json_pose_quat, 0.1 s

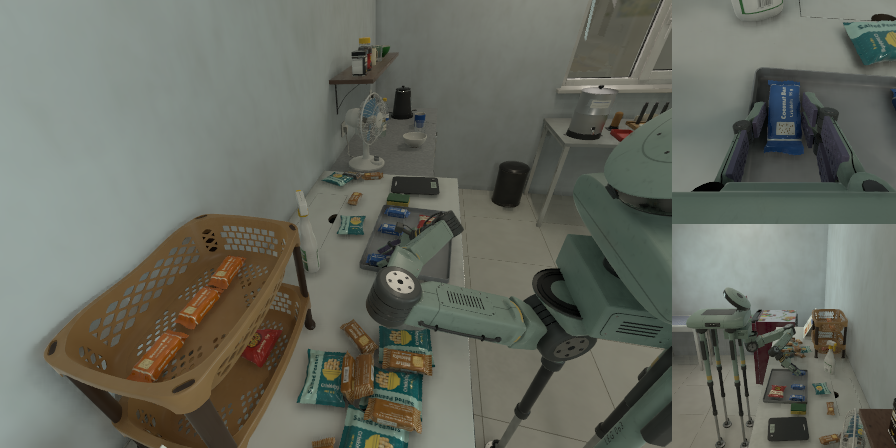R 628 -276 933, 74 -7 -66, -4 -100 6, 45. Base. Camera 529 524 1627, 25 -79 -56, -96 -26 -7
{"arm": {"position": [0.628, -0.276, 0.933], "rotation": [0.034, 0.912, -0.005, 0.408], "gripper": 0.045}, "base": [0.000, 0.000, 0.000]}

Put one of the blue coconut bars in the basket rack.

{"arm": {"rotation": [0.032, 0.913, -0.006, 0.407], "gripper": 0.031}}
